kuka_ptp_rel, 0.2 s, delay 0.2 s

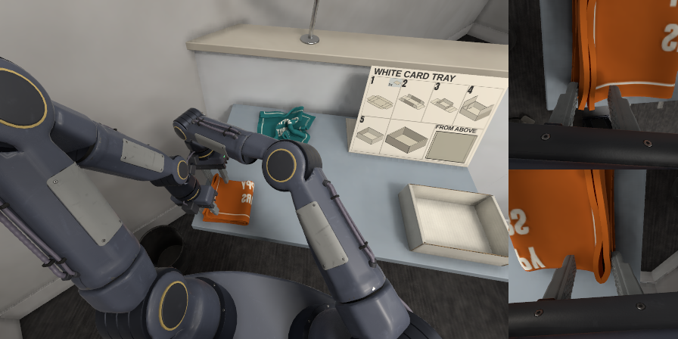R joints -39 87 27 39 -45 92 -119, 447 207 43, -8 -24 -97, -3 97 -24, 41. L joints 6 21 -6 133 -8 21 -5, 334 206 42, 8 -25 -97, -2 -97 25, 35. Torso joints 490. Base. Camera 45 15 694, 58 10 -81, 18 -98 0

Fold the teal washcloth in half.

R: PTP_REL {A1 0.11, A2 -0.91, A3 0.77, A4 0.24, A5 0.58, A6 -1.14, A7 -0.07}
R: GRIP(54.7)
L: PTP_REL {A1 -3.56, A2 -1.72, A3 -2.86, A4 -0.38, A5 -3.44, A6 2.22, A7 3.67}
L: GRIP(54.5)
